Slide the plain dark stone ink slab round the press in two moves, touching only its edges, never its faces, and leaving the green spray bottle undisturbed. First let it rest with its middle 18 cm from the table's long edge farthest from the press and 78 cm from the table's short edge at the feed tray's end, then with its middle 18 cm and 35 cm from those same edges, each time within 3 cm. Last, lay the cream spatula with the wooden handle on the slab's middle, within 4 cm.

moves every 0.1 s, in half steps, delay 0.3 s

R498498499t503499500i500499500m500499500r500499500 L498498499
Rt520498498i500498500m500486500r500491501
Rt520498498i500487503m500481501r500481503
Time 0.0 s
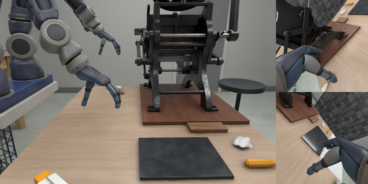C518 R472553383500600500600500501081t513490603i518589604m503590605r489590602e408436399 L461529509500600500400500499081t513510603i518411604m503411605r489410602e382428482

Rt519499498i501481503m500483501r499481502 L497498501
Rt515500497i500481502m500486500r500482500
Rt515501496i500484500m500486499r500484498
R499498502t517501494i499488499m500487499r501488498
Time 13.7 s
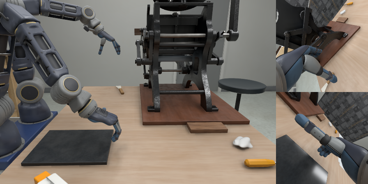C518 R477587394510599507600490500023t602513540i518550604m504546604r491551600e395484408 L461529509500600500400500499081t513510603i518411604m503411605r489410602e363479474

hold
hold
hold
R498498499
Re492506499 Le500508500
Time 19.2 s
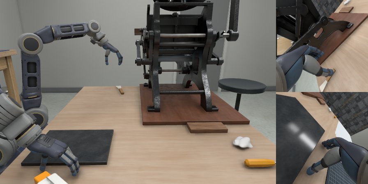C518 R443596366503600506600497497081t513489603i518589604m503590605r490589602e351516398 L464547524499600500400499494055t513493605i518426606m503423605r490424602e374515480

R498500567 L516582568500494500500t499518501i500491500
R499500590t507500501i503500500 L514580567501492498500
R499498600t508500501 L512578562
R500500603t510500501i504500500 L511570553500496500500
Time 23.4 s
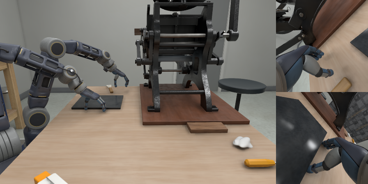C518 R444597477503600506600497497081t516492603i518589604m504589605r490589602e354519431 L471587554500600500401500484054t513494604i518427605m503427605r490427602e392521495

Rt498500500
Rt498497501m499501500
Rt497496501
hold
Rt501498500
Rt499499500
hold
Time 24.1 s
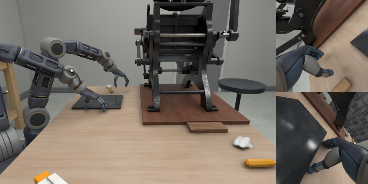C518 R444597477503600506600497496081t514491604i518589604m503589605r490589602e354519431 L471587554500600500401500484054t513494604i518427605m503427605r490427602e392521495

hold
R498494484 L488498503
R499488467 L474498508
R499470453 L457498514502502501500
R498454440 L444498517
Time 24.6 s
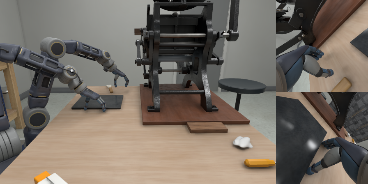C518 R444597477503600506600497496081t513489603i518589604m503590605r490589602e354519431 L471587554500600500401500484054t513494604i518427605m503427605r490427602e392521495

R498452420 L438498521
R500460406 L441498520
R499468399 L453498516
R500470397 L466498511
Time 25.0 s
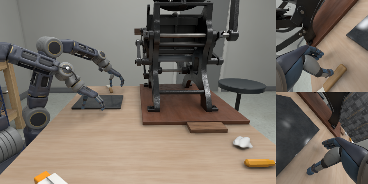C518 R444590466503600506600497497081t513489603i518589604m503590605r490589602e351518424 L462587557500600500401500485054t513494604i518427605m503427605r490427602e388519495

R499472403 L482498505
R501476415
R499482434 L498498499
R499486453
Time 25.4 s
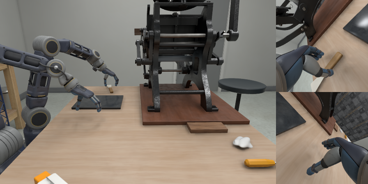C518 R444583445503600506600497497081t513489603i518589604m503590605r490589602e342519416 L453587560500600500401500485054t513494604i518427605m503427605r490427602e385519494

R500492476
hold
hold
hold
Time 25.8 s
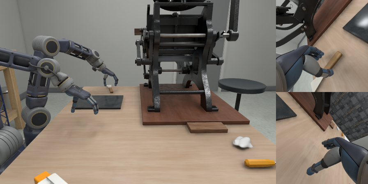C518 R444580433503600506600497497081t513489603i518589604m503590605r490589602e338520411 L452587560500600500401500485054t513494604i518427605m503427605r490427602e384518494

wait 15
L498506499500502500500t500494500i500505500m500505500r500505500
L498516499
L500526500i500505500m500505500r500505500
L500530500t500495500i500505500m500505500r500505500
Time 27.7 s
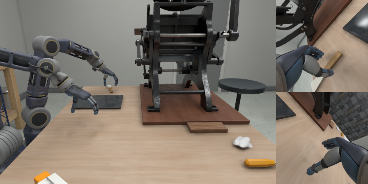C518 R444580432504600506600497496081t513489603i518589604m503590605r490589602e338520411 L453587560500600500401500485054t513494604i518427605m503427605r490427602e384518494

L500526500t500496500i500505500m500505500r500505500
L500520500t500496500i500505500m500505500r500505500
L498510499t500496500i500505500m500505500r500505500
Lt500496500i500505500m500505500r500505500
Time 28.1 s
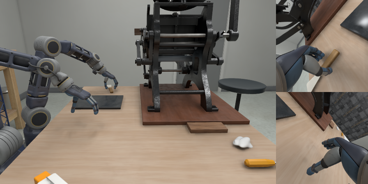C518 R444580432504600506600497496081t513489603i518589604m503590605r490589602e338520411 L453593560500600500401500486041t513487604i518434605m503434605r490433602e385519495

L498498499t500496500i500505500m500505500r500505500
Lt500496500i500505500m500505500r500505500
Lt500496500i500505500m500505500r500505500
Lt500496500i500505500m500505500r500505500
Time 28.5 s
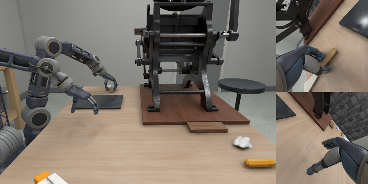C518 R444580432504600506600497496081t513489603i518589604m503590605r490589602e338520411 L453595560500600500401500486032t513483604i518439605m504439605r490439602e386519496

Lt500496500i500505500m500505500r500505500
L498496499t500495500i500505500m500505500r500505500
L498488499t500501500i500500499m500505500r500505500
L500480500t500494498i500503499m500501499r500505500
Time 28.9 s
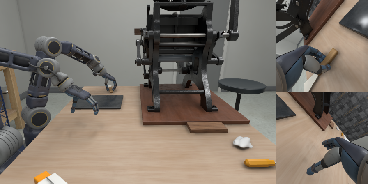C518 R444580432504600506600497496081t513489603i518589604m503590605r490589602e338520411 L453595560500600500401500486021t513479605i518445605m504446605r490446602e386519496

L500470500t501485496i500507498m500502498
L498464499t502477493i499511497m500503498r500502500
L498466499t501478493i499512496m500505498r500505498
L498474499t501478493i499513496m500506498
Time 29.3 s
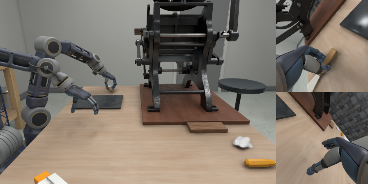C518 R444580432504600506600497496081t513489603i518589604m503590605r490589602e338520411 L453593560500600500401500486019t513479605i518447605m503448605r489451603e386519496

L500484500
hold
L498498499
hold
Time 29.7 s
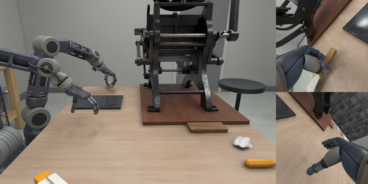C518 R444580432504600506600497496081t513489603i518589604m503590605r490589602e338520411 L453587560500600500401500486017t514477604i517447605m503448605r489451603e384519494

hold
hold
Lt499478492
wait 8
Lt498479493i500514495
hold
hold
L498498486
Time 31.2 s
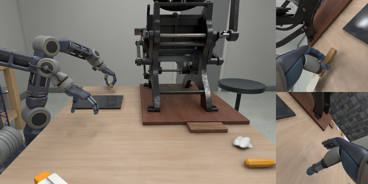C518 R444580432504600506600497496081t513489603i518589604m503590605r490589602e338520411 L453587560500600500401500486017t514477605i517447606m503449605r489452602e384518494

L496498465
L491498441
L489496423
L490496406
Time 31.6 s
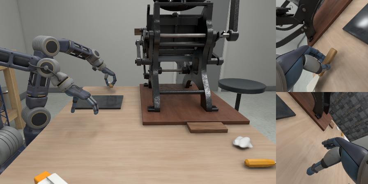C518 R444580432504600506600497496081t513489603i518589604m503590605r490589602e338520411 L453587559500600500401500486017t513477605i517447605m503449605r489451602e384518493

L488496398
L487498396
L486498395498500499500
L487498396
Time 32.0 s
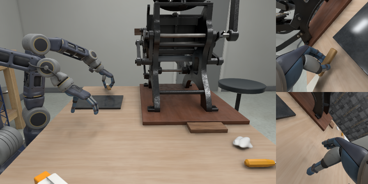C518 R444580432504600506600497496081t513489603i518589604m503590605r490589602e338520411 L451586544500600500401500486017t513477605i517447605m503449605r489451602e375515484

L487496396
L489496401
L489498412
L490500430
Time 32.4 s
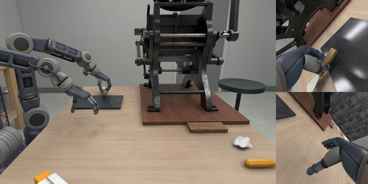C518 R444580432504600506600497496081t513489603i518589604m503590605r490589602e338520411 L449586521500600500401500486017t513477605i517447605m503449605r489451602e362515473

L493502447e479506473
L495510463
L496518474t498478492r501505498
L497522483
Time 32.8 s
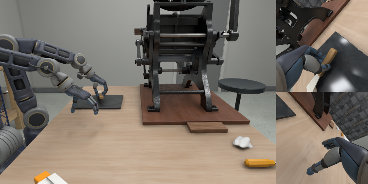C518 R444580432504600506600497496081t513489603i518589604m503590605r490589602e338520411 L447586503500600500401500486017t513477605i517447605m503449605r489451602e352516465

L497524492
L499516497
hold
hold
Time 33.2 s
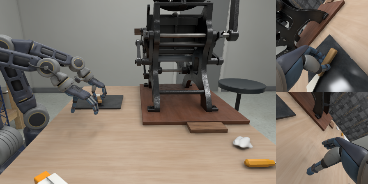C518 R444580432504600506600497496081t513489603i518589604m503590605r490589602e338520411 L446590497500600500401500486017t512477605i517447605m503449605r489451602e351517463

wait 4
Lt498481494i500511497m501504499r501503499
Lt499492498i500505499m500502499r500501500
Lt500501500i500499500m500499500r500499500
Lt500503500i500497500m500497500r500497500
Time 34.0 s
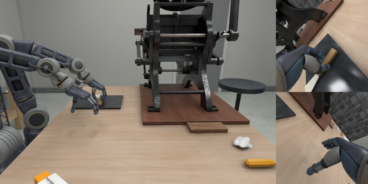C518 R444580432504600506600497496081t513489603i518589604m503590605r490589602e338520411 L446592496500600500401500486017t512477605i517447605m503449605r489452602e351517464

Lt500504500i500495500m500495500r500495500
Lt500512499i500485499m500485500r500481499
Lt500519499i500479499m500481500r500476500
Lt500515500m500482500
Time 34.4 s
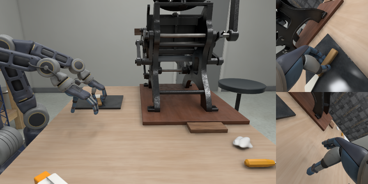C518 R444580432504600506600497496081t513489603i518589604m503590605r490589602e338520411 L446592496500600500401500486021t513480605i517446606m503447605r489450602e351517464

Lm500488500r500488500
hold
Lm500498500
hold
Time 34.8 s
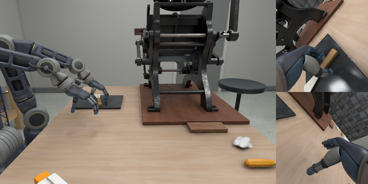C518 R444580432504600506600497496081t513489603i518589604m503590605r490589602e338520411 L446592496500600500401500486055t513495604i517427605m503429605r489428603e351517464

Li501500501r501500500
L497490501
L499476502
L499458508
L499446517
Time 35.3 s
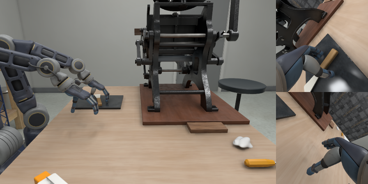C518 R444580432504600506600497496081t513489603i518589604m503590605r490589602e338520411 L446592496500600500401500486062t512498605i517423605m503424605r489423602e351517464

L499436532
L499430546
L498436549
L497446547
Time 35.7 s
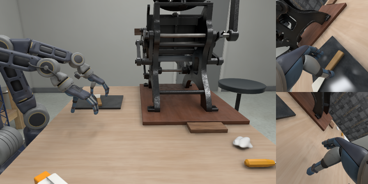C518 R444580432504600506600497496081t513489603i518589604m503590605r490589602e338520411 L446583499500600500401500486062t512498605i518424606m503424605r490423602e350517462

L497458536
L499468526
L500482515
hold
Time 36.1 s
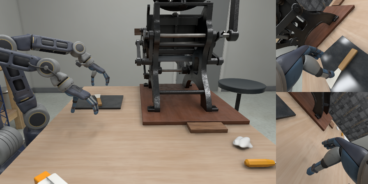C518 R444580432504600506600497496081t513489603i518589604m503590605r490589602e338520411 L446570509500600500401500486062t512498605i518424606m503424605r490423602e352517464

hold
hold
hold
hold
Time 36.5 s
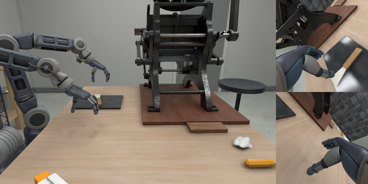C518 R444580432504600506600497496081t513489603i518589604m503590605r490589602e338520411 L446567511500600500401500486062t512498605i518424606m503424605r490423602e353516465

hold
hold
hold
hold
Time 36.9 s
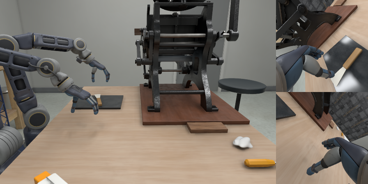C518 R444580432504600506600497496081t513489603i518589604m503590605r490589602e338520411 L446567511500600500401500486062t512498605i518424606m503424605r490423602e353516465

hold
hold
hold
hold
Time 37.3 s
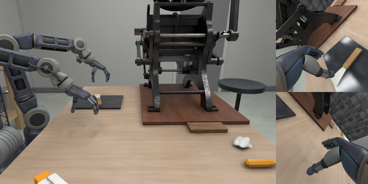C518 R444580432504600506600497496081t513489603i518589604m503590605r490589602e338520411 L446567511500600500401500486062t512498605i518424606m503424605r490423602e353516465

done
